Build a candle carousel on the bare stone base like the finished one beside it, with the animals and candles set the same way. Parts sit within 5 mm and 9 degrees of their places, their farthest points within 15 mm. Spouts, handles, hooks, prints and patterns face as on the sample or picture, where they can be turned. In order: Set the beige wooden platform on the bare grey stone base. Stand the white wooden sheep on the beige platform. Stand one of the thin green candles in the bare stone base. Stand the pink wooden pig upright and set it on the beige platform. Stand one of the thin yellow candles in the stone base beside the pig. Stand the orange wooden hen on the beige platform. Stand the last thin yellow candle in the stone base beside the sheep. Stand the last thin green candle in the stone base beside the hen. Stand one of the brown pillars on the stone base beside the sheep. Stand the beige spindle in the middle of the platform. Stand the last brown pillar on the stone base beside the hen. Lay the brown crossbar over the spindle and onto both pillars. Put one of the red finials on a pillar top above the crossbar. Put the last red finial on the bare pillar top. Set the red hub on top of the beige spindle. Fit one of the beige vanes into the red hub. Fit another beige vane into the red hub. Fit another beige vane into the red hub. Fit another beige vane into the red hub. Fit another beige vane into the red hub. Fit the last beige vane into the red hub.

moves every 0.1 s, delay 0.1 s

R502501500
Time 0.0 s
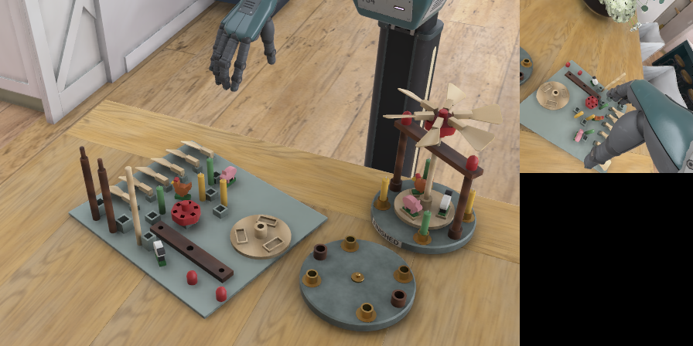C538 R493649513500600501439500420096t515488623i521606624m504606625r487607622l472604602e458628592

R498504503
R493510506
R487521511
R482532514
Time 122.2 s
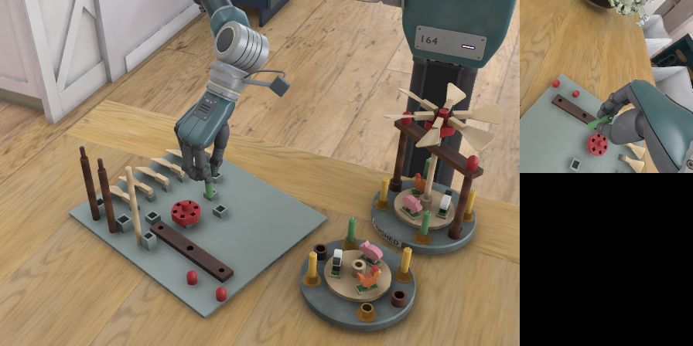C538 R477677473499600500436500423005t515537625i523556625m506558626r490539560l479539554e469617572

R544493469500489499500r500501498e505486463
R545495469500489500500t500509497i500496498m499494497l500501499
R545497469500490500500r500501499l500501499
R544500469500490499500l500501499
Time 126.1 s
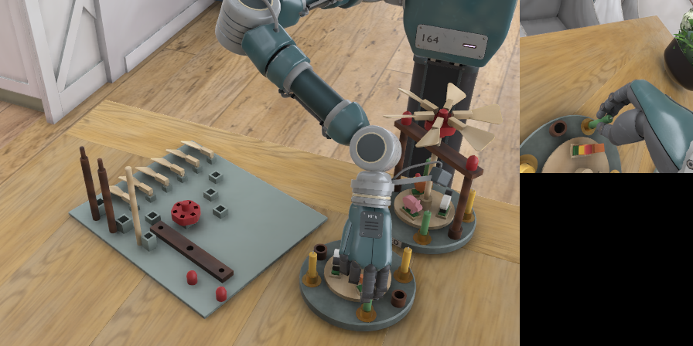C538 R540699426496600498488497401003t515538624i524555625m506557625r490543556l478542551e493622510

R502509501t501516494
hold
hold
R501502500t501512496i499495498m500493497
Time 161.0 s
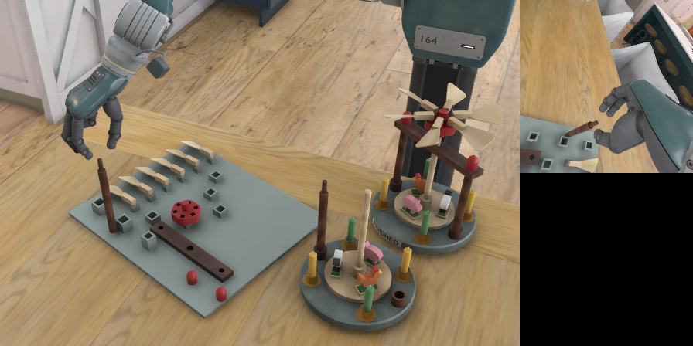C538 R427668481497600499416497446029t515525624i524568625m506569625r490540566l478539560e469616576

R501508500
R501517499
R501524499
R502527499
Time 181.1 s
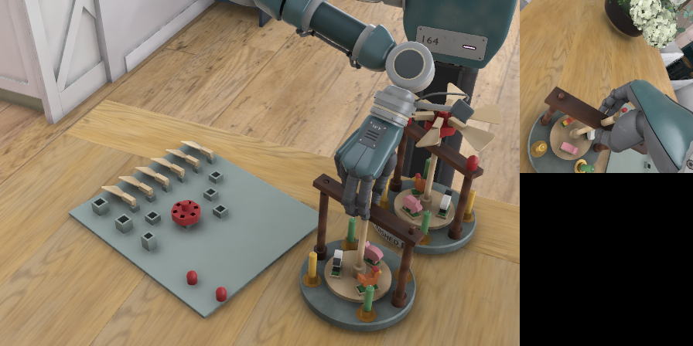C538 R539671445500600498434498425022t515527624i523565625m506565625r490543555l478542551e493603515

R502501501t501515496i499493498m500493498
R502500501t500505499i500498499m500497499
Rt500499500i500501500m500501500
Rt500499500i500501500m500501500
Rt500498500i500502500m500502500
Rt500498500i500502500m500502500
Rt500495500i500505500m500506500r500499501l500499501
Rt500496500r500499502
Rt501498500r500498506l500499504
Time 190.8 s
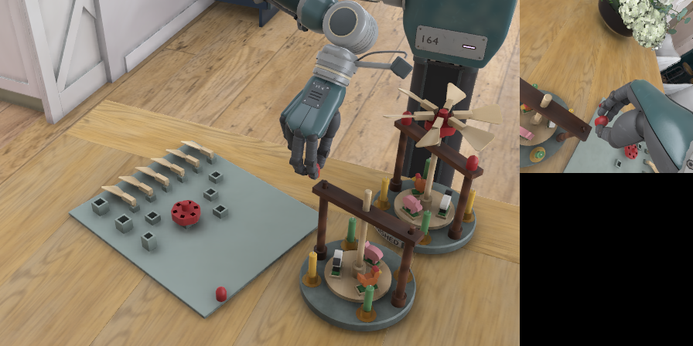C538 R521662459500600500439500420011t516533624i524560625m506559625r490542556l478542551e479600538

R505507502
hold
Ri500497499
R502500500
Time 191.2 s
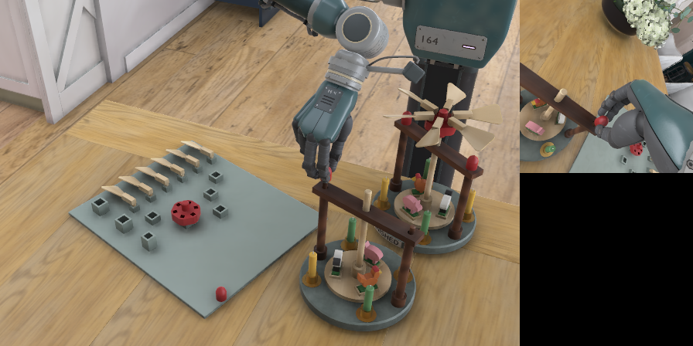C538 R524664459500600500439500420012t516533624i523560625m506559625r490542556l478542551e480601536

hold
R501502500499500500500
R500505500
R500507500
R501507500
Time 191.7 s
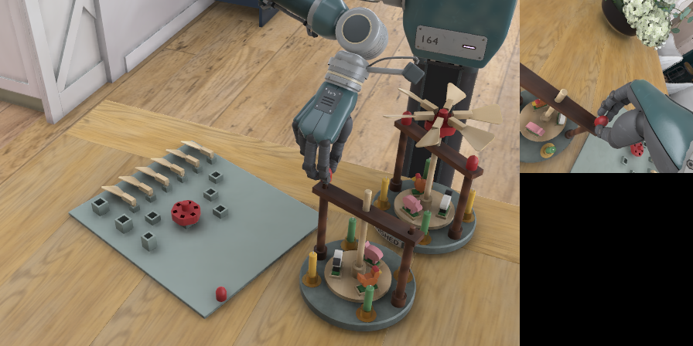C538 R524665459500600500440500420012t516533624i524560625m506559625r490542556l478542551e480601536

hold
hold
R501502501t499509498
Rt499510497i499496498m500494497
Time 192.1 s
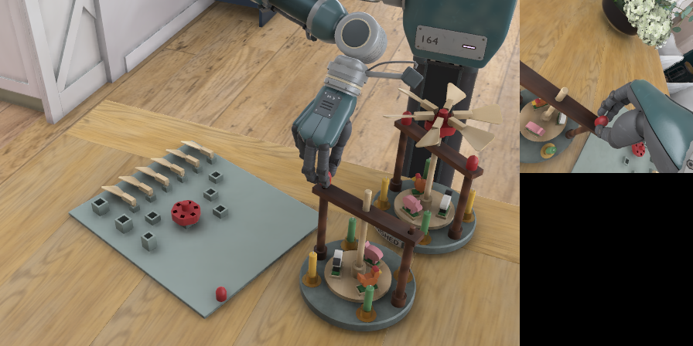C538 R524666459500600500439500420011t516533624i524560625m506558625r490542556l478542551e480602535

Rt500513496i499495498m500493497
R501505500499501501500t500516495i499494498m500491496
R501508500t500517494
R502510501499500501500i499494498m499491496r499501500
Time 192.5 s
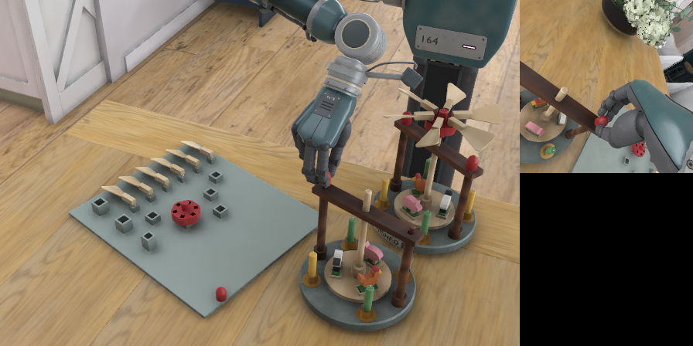C538 R523667459500600499439499421011t516533624i524560625m507558625r490542556l478542551e480603535

R502510501
R502508501500500501500
hold
hold
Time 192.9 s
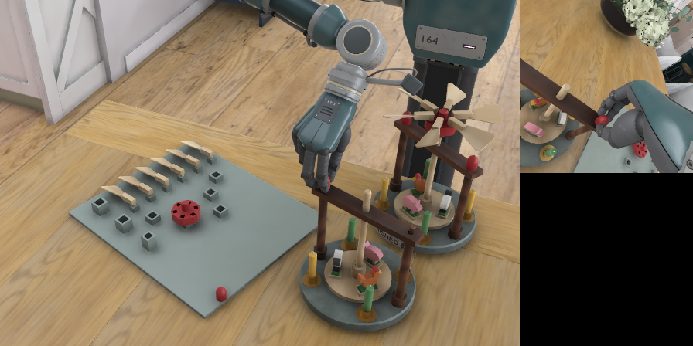C538 R523669459498600498439497421010t516534624i524560625m506558625r490543556l478542551e480604534

R501503501t500508498i499497499m500495498
R501501501t501500500i500500501m500499500
R501500501t500499500i500501500m500501500
R502500501t500499500i500501500m500502500
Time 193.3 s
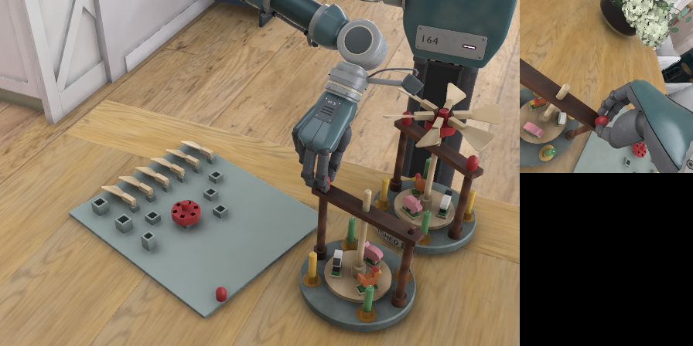C538 R523669459498600498439497421011t516533624i524561625m506559625r490543556l478542551e480603534

R502500501t499499500i500502500m500502500
Rt499498500i500503500m500503500
Rt499495500i500506500m500507500r500498503l500499503
Rm500506500r500499503
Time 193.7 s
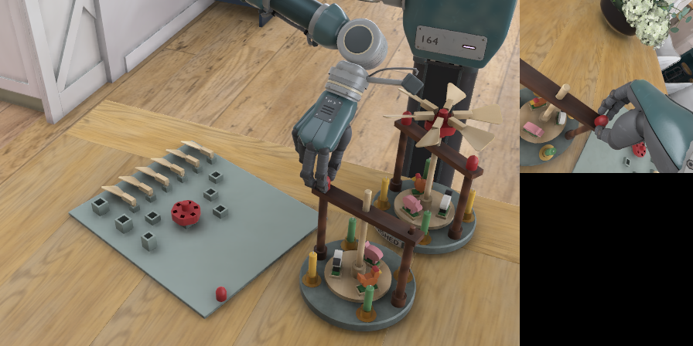C538 R523669459498600498439497421017t515531624i524564625m506562625r490543556l478542551e480603534

Ri500502500r500498506l501498506
R501499500r500500504l500499503
R501491501r500500504l500500503
R501483500t500498500i500502500m500502500r500500502l500500502
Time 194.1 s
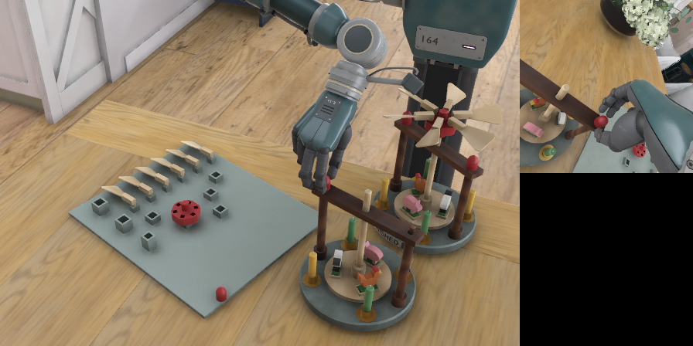C538 R523668459498600498439497421025t515527624i524567625m506567625r490541562l478540556e480603534

R496483498r500500502
R488488494t500498500
R475497488r500500501l501500501
R465505483r500499501e494504511
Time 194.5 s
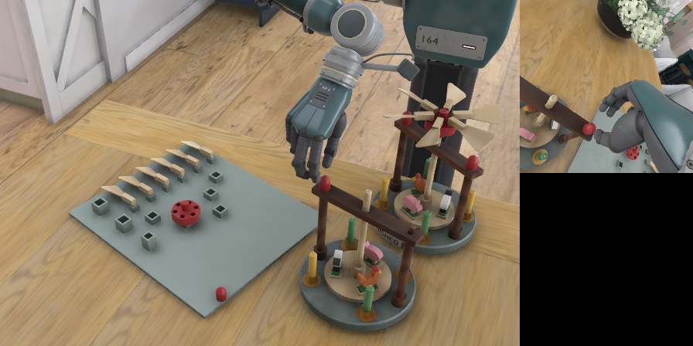C538 R519662457498600498439497421029t515525624i524569625m506569625r490541564l478540558e479601537

R460513481501500500500
R460518480r500499501l500499501
R462523481500500500500
R463527482
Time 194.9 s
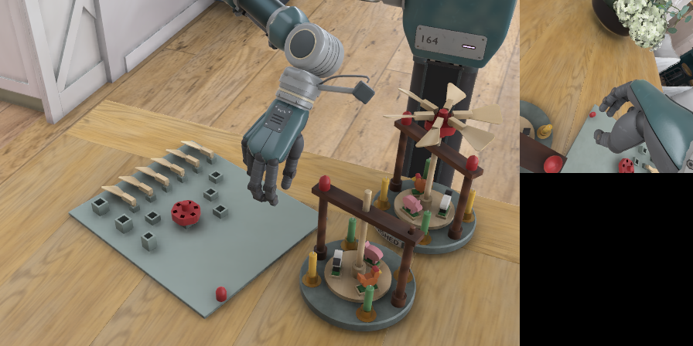C538 R501668449498600500439499421029t515525624i524569625m506569625r490540566l478539559e477605540

R466531484500500500500l501500500
R470535485
R475540487
R480543489500500500500
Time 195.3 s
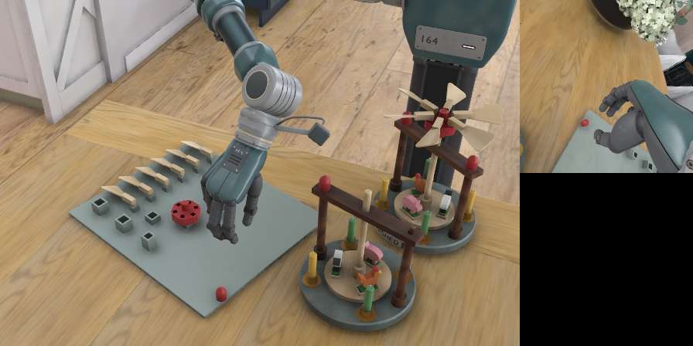C538 R486682442499600500439500421029t515525624i524569625m506569625r490540566l479539559e476612538

R486544492
R491542495e503515491
R497534498
R500522500500500500500
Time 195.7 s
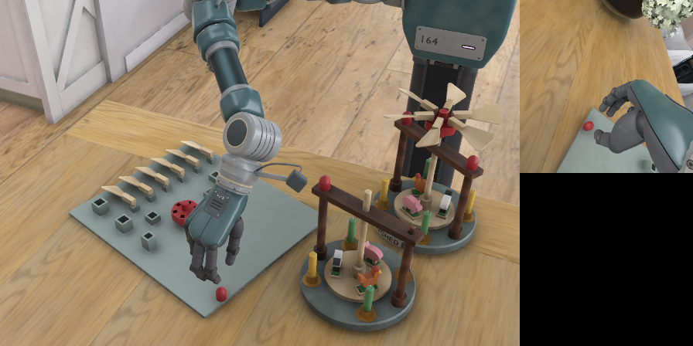C538 R480701439499600501439500420029t515525624i524569625m506569625r490540566l479539559e477621534

R501511501
hold
hold
hold
R502509500
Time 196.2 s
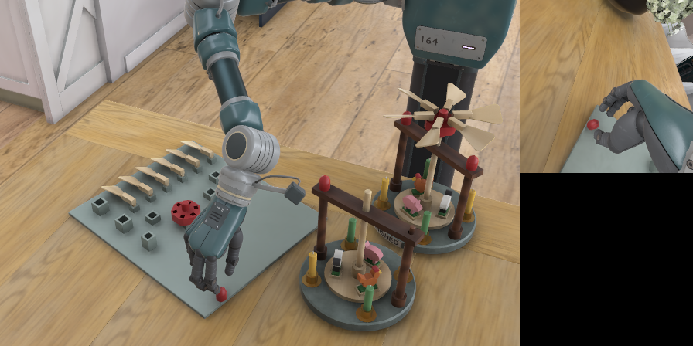C538 R480705439499600501439500421029t515525624i524569625m506569625r490540566l479539559e477623532

R502517500t500503500i500498500m500498500
R501520501t500505500i500496500m500495500
R501516500499500500500i500496500
R502510501t500504500i500496500m500495500
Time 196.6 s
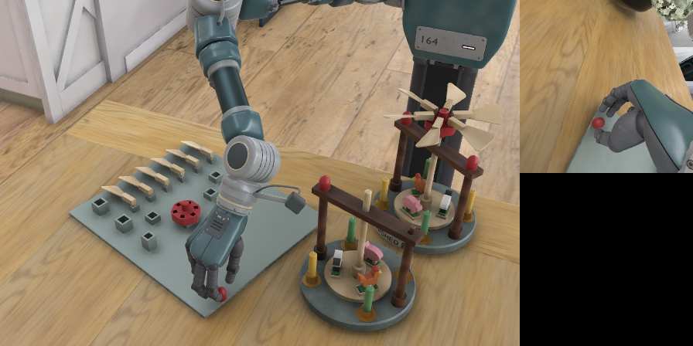C538 R480710439499600501439500420025t515527624i524567625m506567625r490540566l479539559e478626531

R501503501t500504500i500496500m500495500
Rt500504500i500496500m500495500
Rt500504500i500495500m500495500
Rt500499500i500495500m501500500
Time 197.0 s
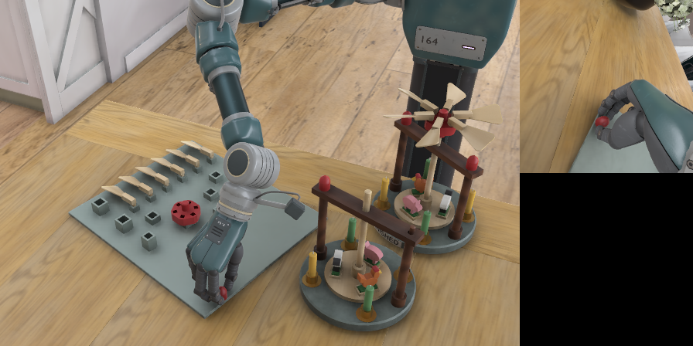C538 R480713439499600500440500420015t515532624i524562625m506561626r490540566l479539559e478628531

Ri500495500
R501498500i499495500m500501499
R502489501t500506499i499500500m500497499
R504477501t501511498i499499499m500495499r500500498l500500498
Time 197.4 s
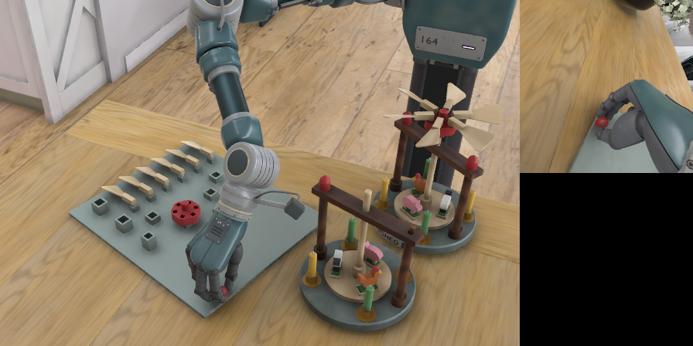C538 R480712439499600500440500420014t515530625i524557626m507561625r490540566l479539559e478628531

R508463500t501508498i500500499m500496499r500500497
R514454500t501507498i499497498l501500497
R523451499t500507498i499496499m499495498r500500497
R530454499t500509498i499495499m499494498r500500497l501501498
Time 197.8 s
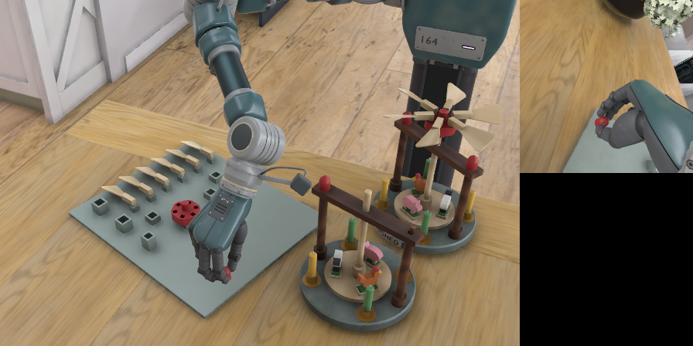C538 R483698438499600500439500420012t515533624i524558625m507561626r490540563l479539557e477621533

R536458498t500510497l500500498e507475493
R540462497t501511497i499495498m500494497r500500497l500500498
R544467497t501512496l500500498
R547471497r500501497l500501498
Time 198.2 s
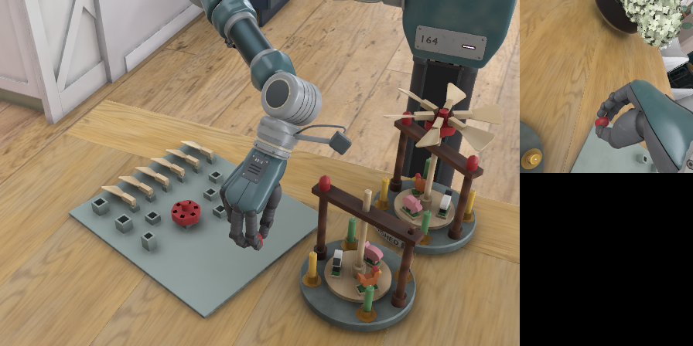C538 R498679437499600500439499420011t515533624i524558625m506560626r490540560l479539555e480611531

R549475496l500501498
R551478496
R553481496t500511497m500493497r500501499l500501499
R554484497e525485476
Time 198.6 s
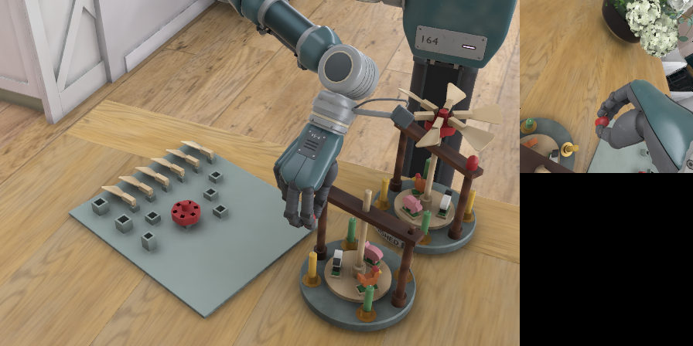C538 R518667435499600500439500421011t515533624i523558625m506560625r490541558l478540552e487604522

R554488497e529485475
R554492496r500501499l500501499
R550498496
R543502497
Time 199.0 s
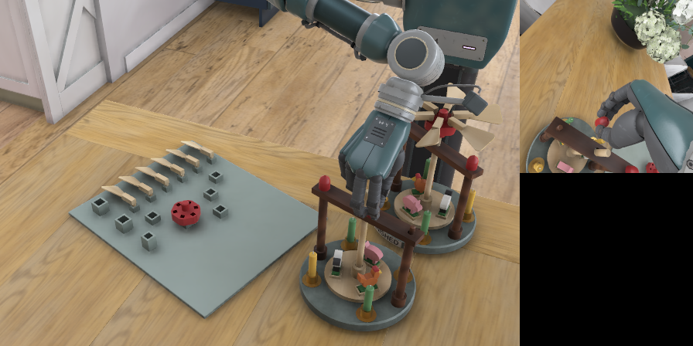C538 R542661433499600500439500420011t515533624i523558625m507560625r490542557l478542551e499599511

R528508499
R514511499499500500500
R504508500
hold
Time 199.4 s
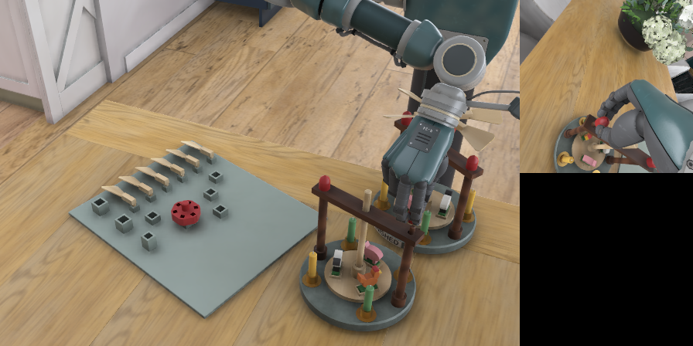C538 R554664432499600500439499421011t515533624i523558625m507560625r490542556l478542551e507599504

hold
hold
R501502499502500501500
R501503498503500502500
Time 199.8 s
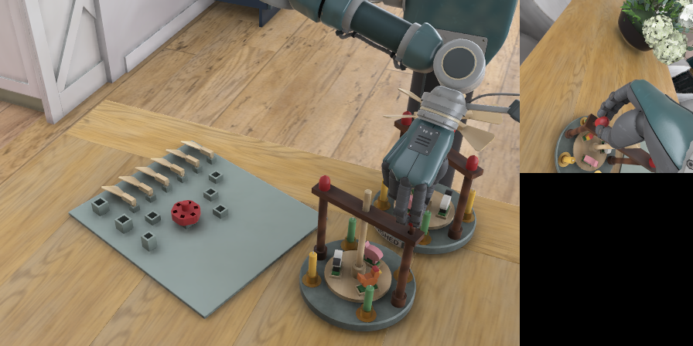C538 R554664432500600499439499421011t515533624i523558625m507560625r490542556l478542551e507600504

R501502499502500502500
R501501500
hold
hold
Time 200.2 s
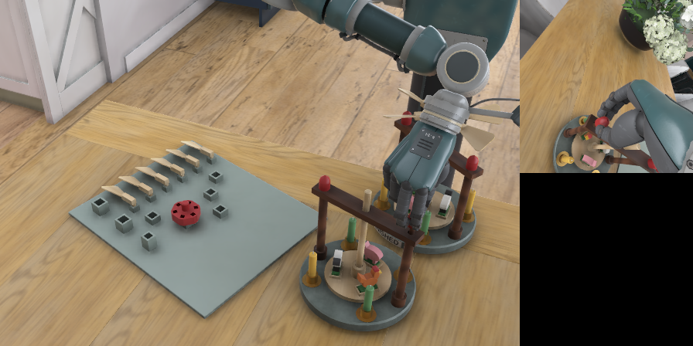C538 R554665431497600502439500421011t515533624i523558625m507560625r490542556l478542551e509600503

R501502501500500501500
R500503501
R501505501500500501500
R501506500
R501505500
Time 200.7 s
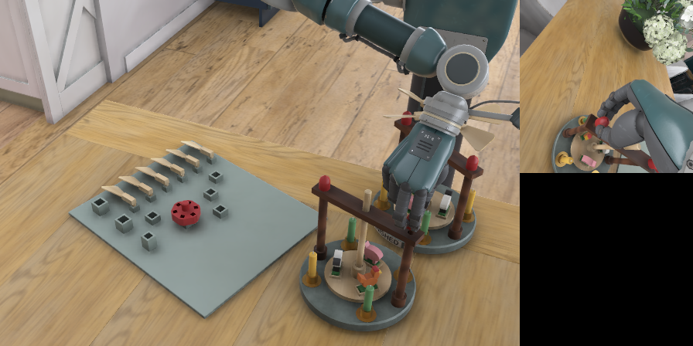C538 R554666431496600502439500421011t515533624i523558625m507560625r490542556l478542551e509600503

hold
hold
hold
R502506501500500501500t501515495i499494498m499491496r499501500
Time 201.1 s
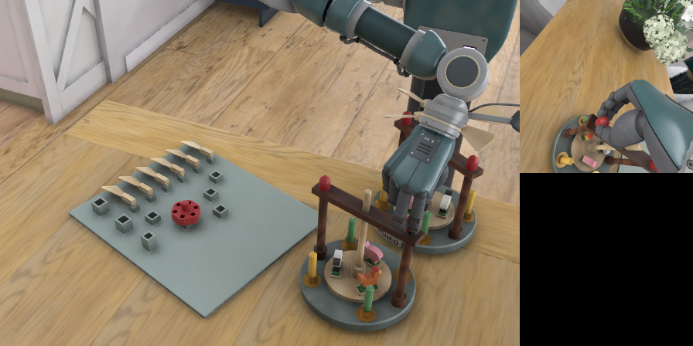C538 R554666431496600502439499421011t515533624i523557625m507560625r490542556l478542551e509600502

R502509501500500502500t501516495m499490496
R502511501
R501512502501500502500t501516495
R501510502
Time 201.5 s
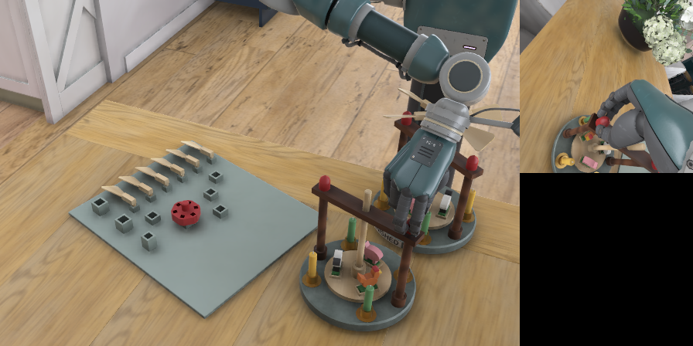C538 R554668431494600502439498420010t515533624i523557625m506560625r489543556l478542551e510601502

hold
R501506501500500500500
hold
Rt501512496i499496498m499493497
R501503501t500504499i500499500m500497499
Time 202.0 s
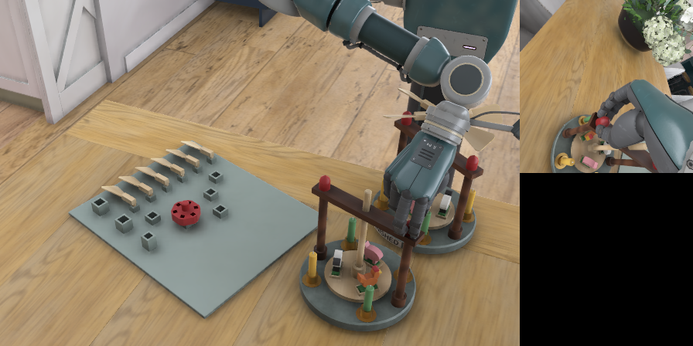C538 R554669431493600502440497420010t515533624i523557625m506560625r489543556l478542551e510601501

R501501501t500499500i500501500m500501500
R501500502t500499500i500501500
R501499502t500499500i500502500m500502500
Rt500498500i500503500m500502500
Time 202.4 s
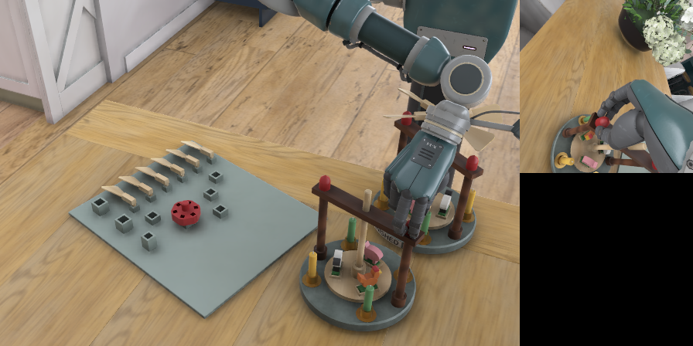C538 R554669431493600502440498420014t515531624i524559625m506561625r489543556l478542551e510601501

Rt500495500i500507500m500505500r500499501l500499501
Ri500507500r500498504l501498504
Rt500498500r500499503
R501499500r500499506l501498505
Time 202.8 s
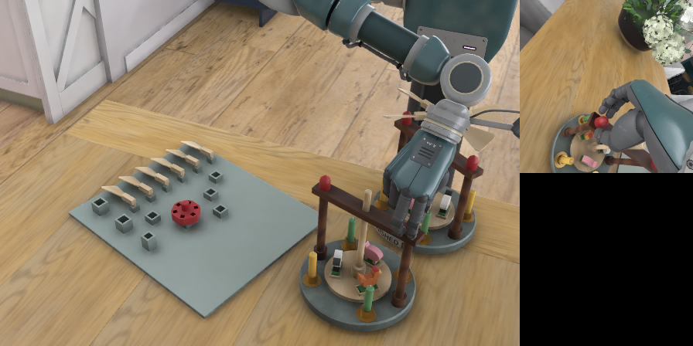C538 R554669432493600502440498420024t515527624i524566625m506566625r490541559l478540553e510601501

R501491500l500500503
R500481501t500499500m500501500r500499505l500500503
R493478506500502500500r500500502
R484481512500503500500i500501500r500500502l501500502
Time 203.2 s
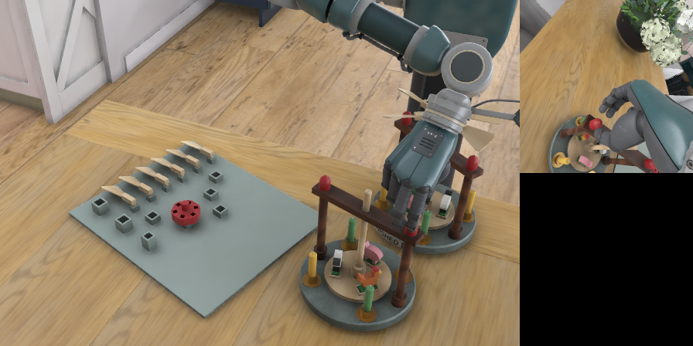C538 R553663432493600502439498421025t515526624i524567625m506567625r490540565l478540558e510599502

R470486519500505500500
R459491525500506499500
R454496528500507499500l500499501
R454500528500507500500
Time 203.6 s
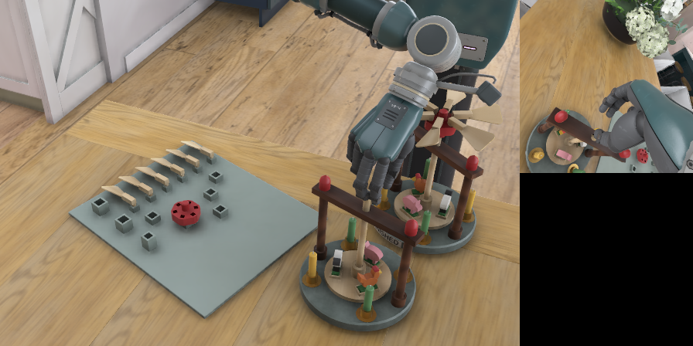C538 R539657441495600502433498426026t515526624i524568625m506567625r490540566l479540559e500595512

R455502528500507500500
R455503528500507500500e471502539
R455505528500506500500e474504539
R455507528500506499500e475507542
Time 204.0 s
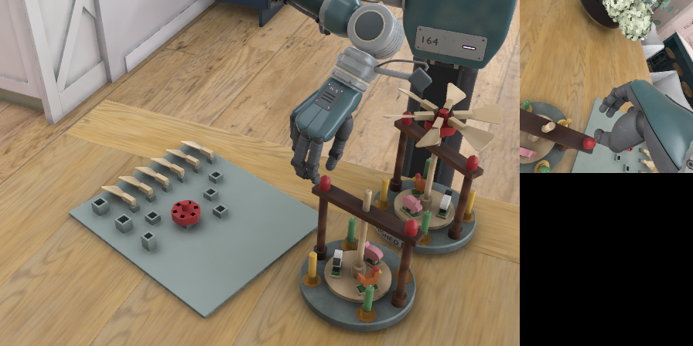C538 R518658453496600502426499433027t515526624i524568625m506567625r490540566l478539560e486597528

R455509527500507499500
R455510527500507500500
R456512527500507500500
R456513527499507500500
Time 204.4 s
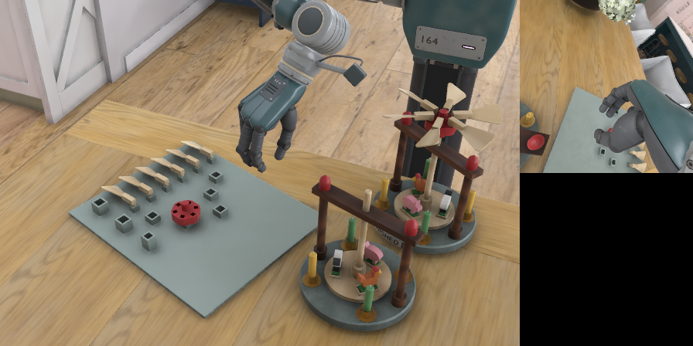C538 R498662465497600503419499441027t515526624i524568625m506567625r490540566l478539560e476601546

R457516527500507500500
R457518526500507500500
R458521525500507500500e494515536
R460526525499507500500e496515534
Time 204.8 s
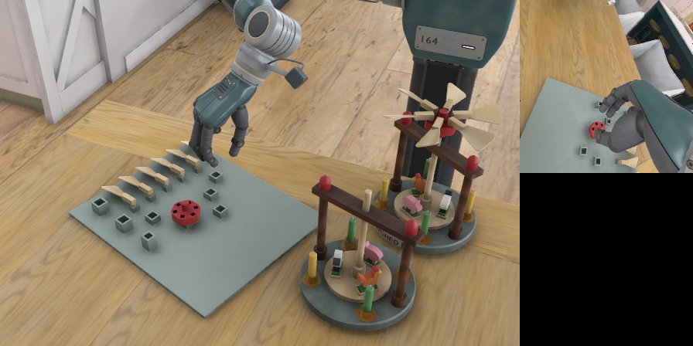C538 R479669477499600502414500450027t515526624i524568625m506567625r490540566l478539560e470610563

R464531522499507500500
R469538519499506500500
R479543512499506500500
R490545507500505500500
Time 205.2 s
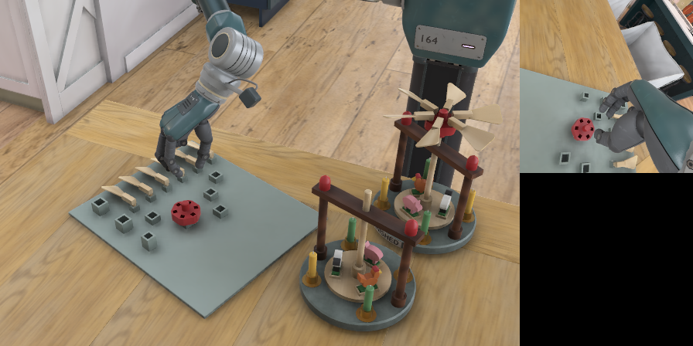C538 R463684486500600501409500458027t515526624i524568625m506567625r490540566l478539560e469617575

R498537502
R501525501
R501512501
R501504501
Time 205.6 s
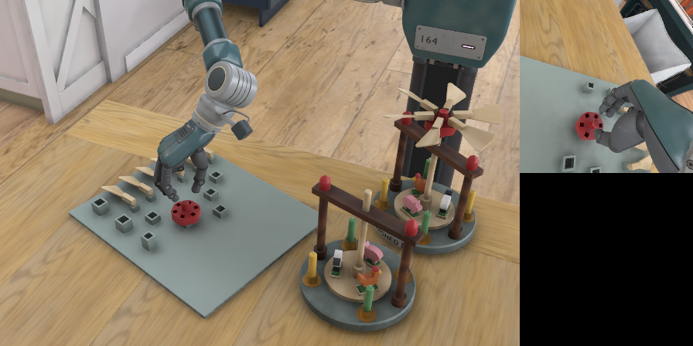C538 R462698487500600502408500461027t515526624i524568625m506567625r490540566l478539560e469621572

hold
hold
R502508499499500499500
R502516499t500503500i500499500m500497500
R502519500t500505500i500496500m500495500
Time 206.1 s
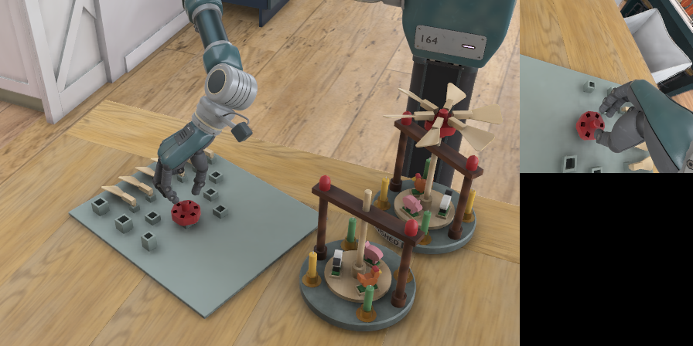C538 R462700487500600501408501461027t515526624i524568625m506567625r490540566l478539560e469621572

R501515500
R501509501t500504500i500496500m500495500
Rt500504500i500496500m500495500
Rt500504500i500496500m500495500
